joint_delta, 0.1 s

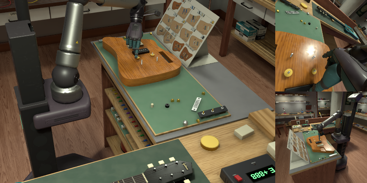R joints -47 29 -29 83 -11 100 139, 450 116 961, -1 -1 -100, -50 -87 1, 71, tips 15 -12 123, 15 105 124, 6 43 74, -10 41 66, -21 39 59. Torso joints 558. Base. Camera -184 -1321 1831, 33 74 -58, 92 -39 2

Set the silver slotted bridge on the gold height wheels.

R524475494529452457426479t500516500i500487501m500500499r500500500l500500500 B500500500
